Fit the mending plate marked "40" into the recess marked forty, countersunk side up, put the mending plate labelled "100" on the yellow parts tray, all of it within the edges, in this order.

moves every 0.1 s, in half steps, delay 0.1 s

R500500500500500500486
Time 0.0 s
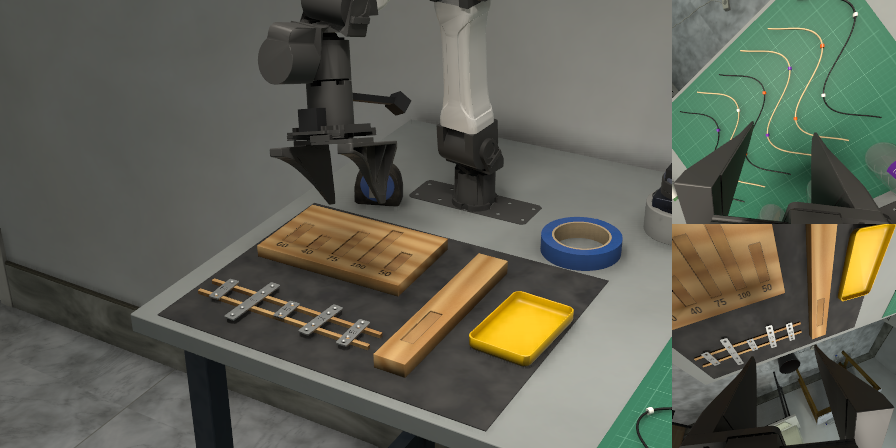C528 R500662569503592461579474444075 L633672493474594476491523597075

R477510491500500507500
R441528480501500520481
R404548466503502531500
R373572455505502538486
R359592450508502540500
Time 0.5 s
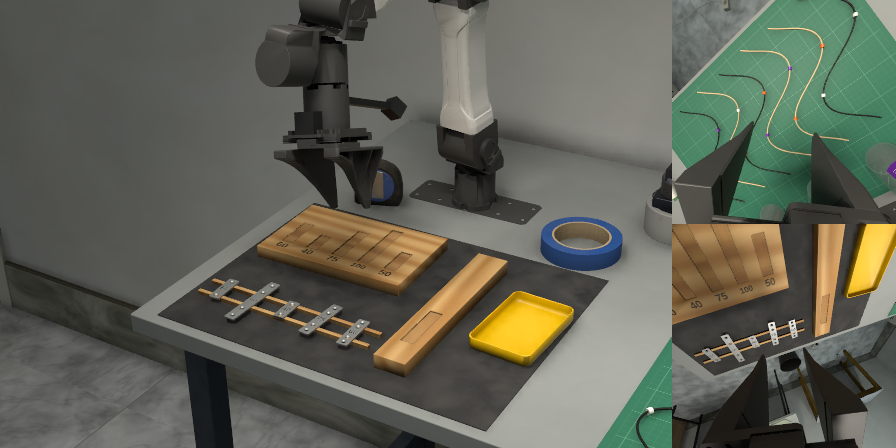C528 R495666567498593462580479444033 L633672493474594476491523597075

R358600449508504540500
R375606458510502534500
R404608469513502526500
R436598479513500519500
R462584488511498512500
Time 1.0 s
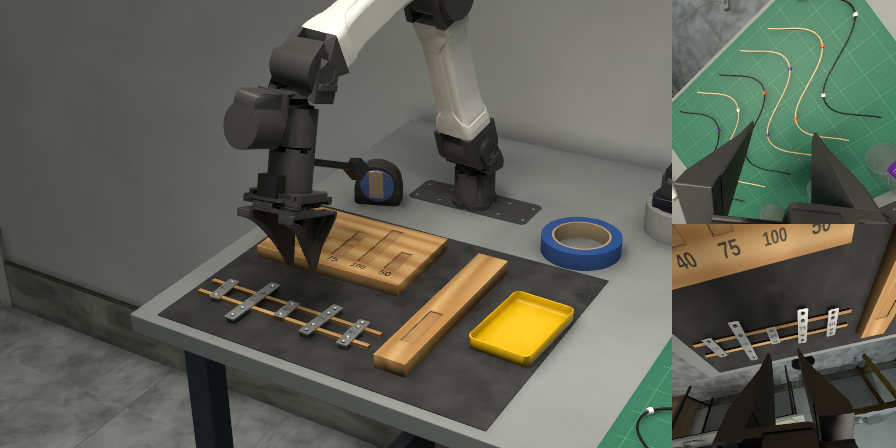C528 R479684562485594470581494442033 L633672493474594476491523597075

R483562493509496509500
R494544498
hold
hold
hold
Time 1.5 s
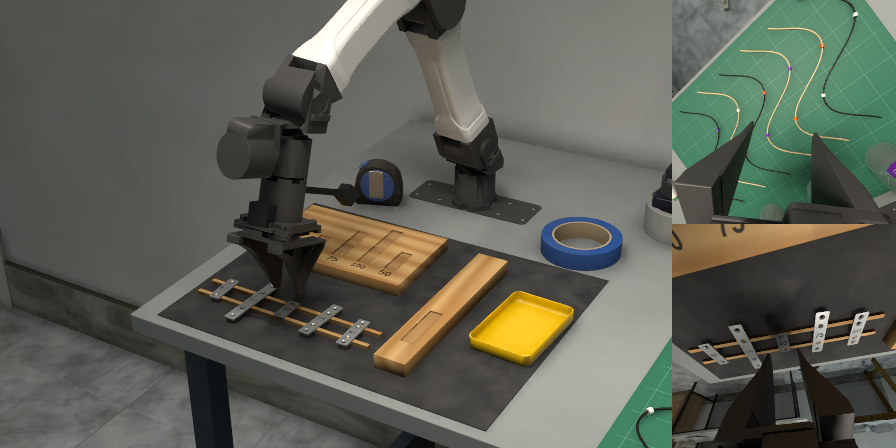C528 R477689561482594471581498442033 L633672493474594476491523597075

hold
hold
R504520501506498499500
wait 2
R502534494503500500500
R498546489502502501497
R500556490503502500500
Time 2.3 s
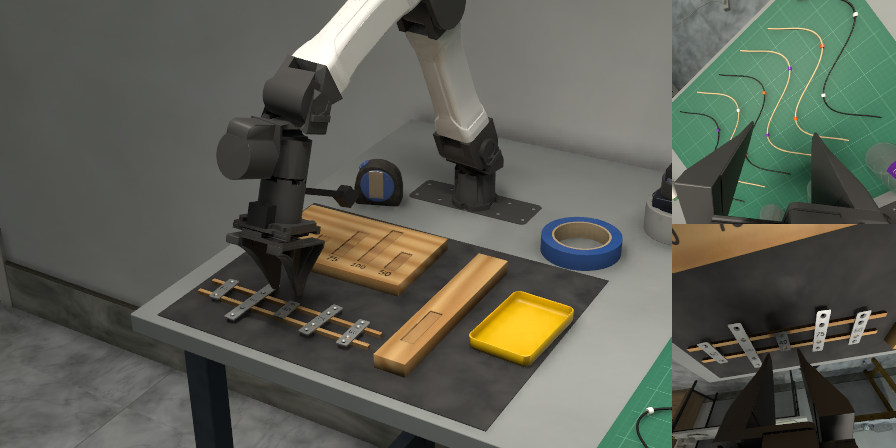C528 R477690560482594471582498442033 L633672493474594476491523597075

R502562494504502498494
R506556499
R508544503
R506532502
hold
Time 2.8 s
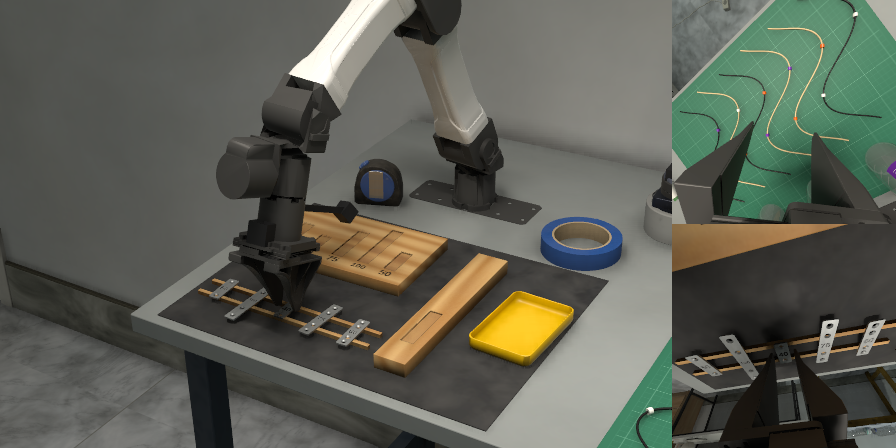C528 R477696560482594472581498442026 L633672493474594476491523597075

hold
hold
R504518501503502500474
hold
R506518502
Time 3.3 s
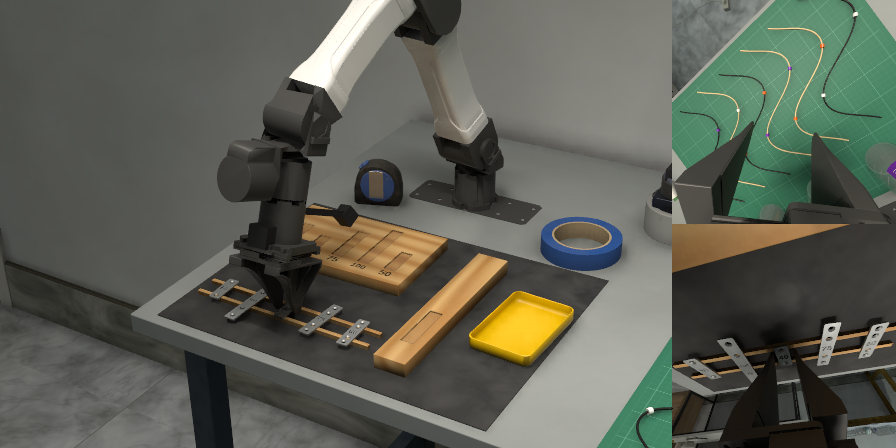C528 R477696560482594471581498442015 L633672493474594476491523597075

hold
hold
R506518502506500499500
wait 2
R509486509
R509456519509498501500
R506438543515496503500
R505426572522496503500
R513424607529494504500
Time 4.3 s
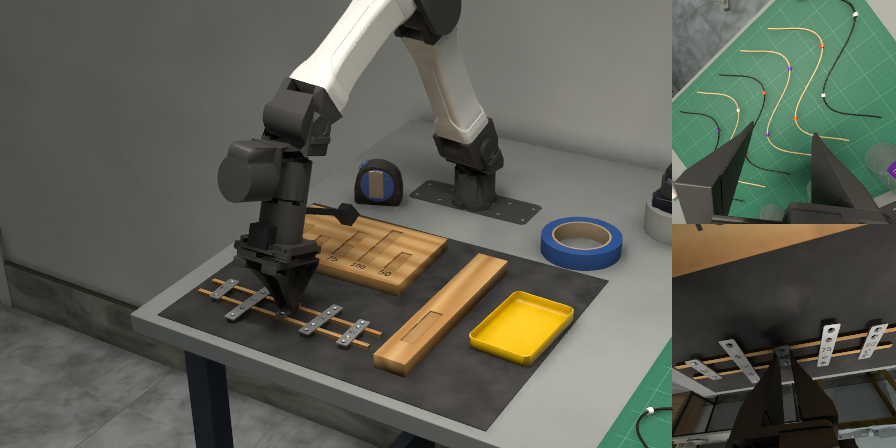C528 R477695561482595474581499442015 L633672493474594476491523597075

R527436642536494501500
R532450660540494499500
R540468672543494498500
R544484673545494495500
R541492664539496496500
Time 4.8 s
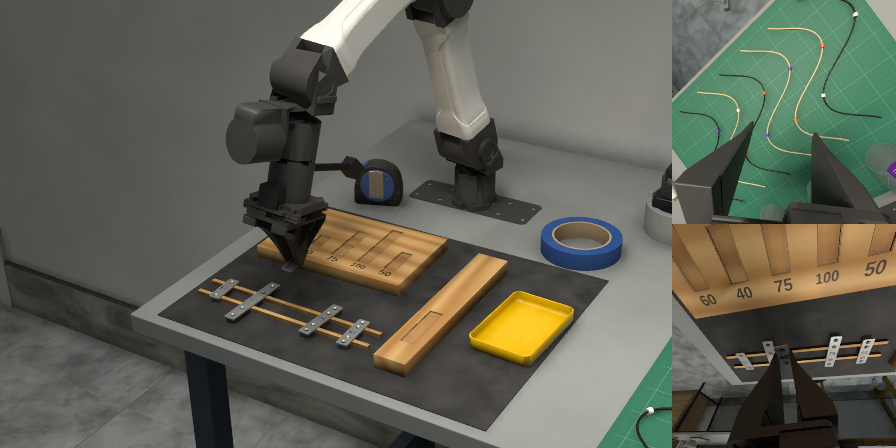C528 R480686580481597488582509444015 L633672493474594476491523597075

R530498641533498499500
R522506618526500501500
R518518589522500501500
R517528563518498495500
R511526540
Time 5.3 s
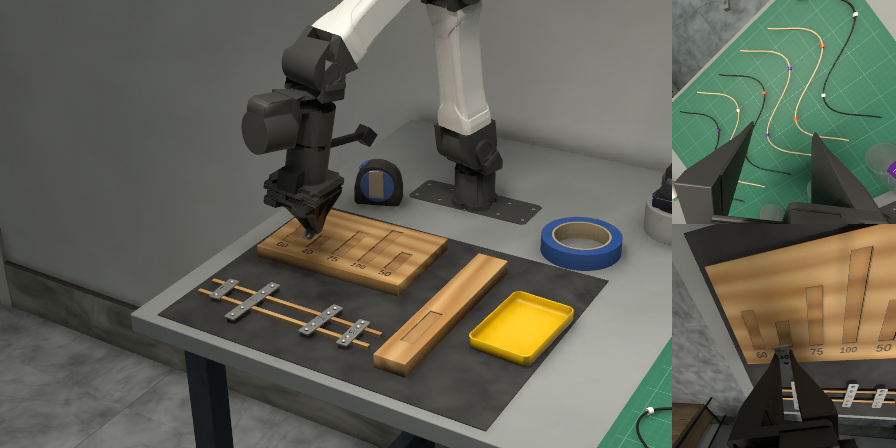C528 R485687600484599504582516445015 L633672493474594476491523597075

R504518522508498499500
hold
hold
hold
hold
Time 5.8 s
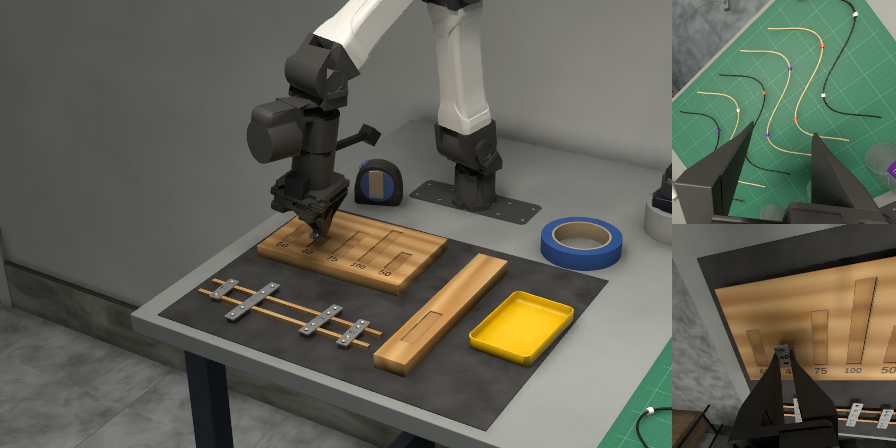C528 R486689603485599507583516447015 L633672493474594476491523597075

hold
R497518500504496501500
R496526492504492501500
R498532489
R499534487
R501526474498496499500
R500514461492498497500
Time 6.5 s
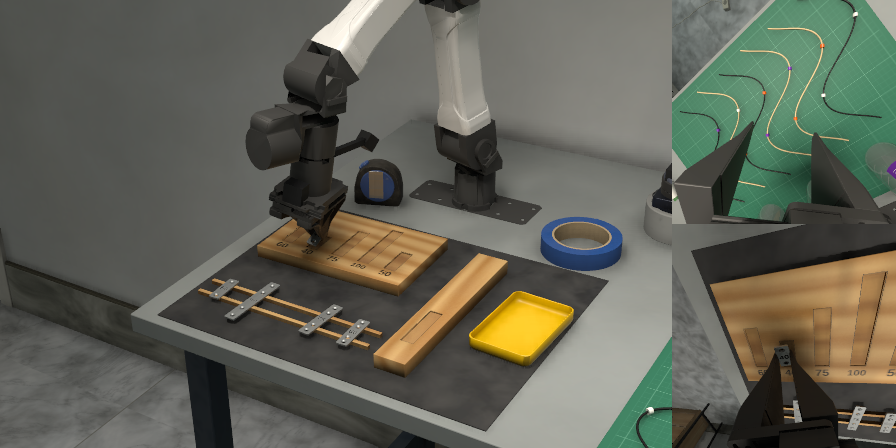C528 R486692601485599507584517449015 L633672493474594476491523597075

R503508461486502492500
R506510457480506483500
R503510458475506480500
R498510464470504476500
R495510477470508476500
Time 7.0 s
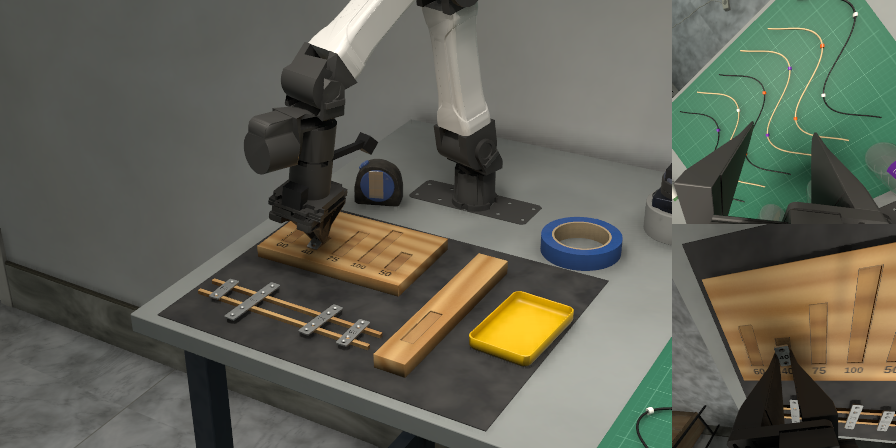C528 R486692600489599505584512446015 L633672493474594476491523597075

R489510480471508479500
R489510480
hold
hold
R489508480
